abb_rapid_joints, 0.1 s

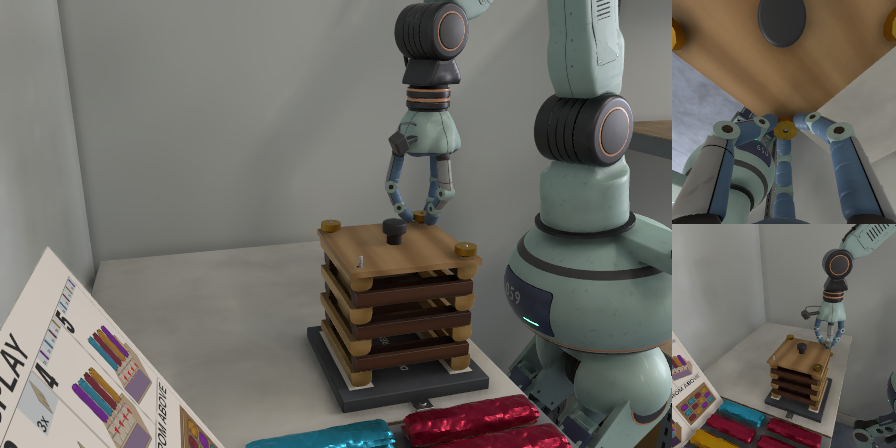R joints -17 -5 130 -4 46 96, 295 91 197, 0 0 -100, 22 -97 0, 22, tips 0 -17 146, 16 12 148, -17 10 148. Torso joints 248. Base. Camera 637 850 444, -25 -92 -31, -96 27 0
MoveAbsJ [-17.0,-4.6,130.0,-3.7,45.9,96.4], vmax, fine, tool0;
g_MoveTo 21.7;
Set_thumb [0.0,-17.1,146.3];
Set_index [16.1,11.6,147.7];
Set_middle [-17.0,9.9,147.8];
Set_torso [247.9];
Set_base [0.0,0.0,0.0];

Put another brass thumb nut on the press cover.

MoveAbsJ [-16.9,-4.5,129.9,-3.6,45.9,124.3], vmax, fine, tool0;
g_MoveTo 7.2;
Set_thumb [0.0,-10.7,143.2];
Set_index [4.2,7.2,142.8];
Set_middle [-7.0,6.1,143.9];
